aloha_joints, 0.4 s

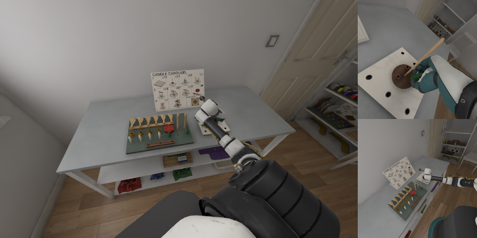R joints 8 41 85 1 -91 97, 392 -604 69, 11 -6 -99, -17 -98 4, 17, tips 15 30 124, 24 62 125, 6 63 125, -10 43 56, -22 42 50. Torso joints 361. Base. Head -36 45. Camera 71 -53 683, 56 -41 -72, -59 -81 1
[0.147, 0.716, 1.480, 0.015, -1.591, 1.698, 0.18, 0.015, 0.030, 0.124, 0.024, 0.062, 0.125, 0.006, 0.063, 0.125, -0.010, 0.043, 0.056, -0.022, 0.042, 0.050, 0.361, 0.000, 0.000, 0.000, -0.626, 0.779]

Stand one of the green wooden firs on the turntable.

[0.146, 0.704, 1.462, 0.003, -1.572, 1.700, 0.02, 0.015, 0.040, 0.122, 0.023, 0.058, 0.124, 0.006, 0.058, 0.123, -0.010, 0.042, 0.056, -0.021, 0.041, 0.051, 0.361, 0.000, 0.000, 0.000, -0.625, 0.778]
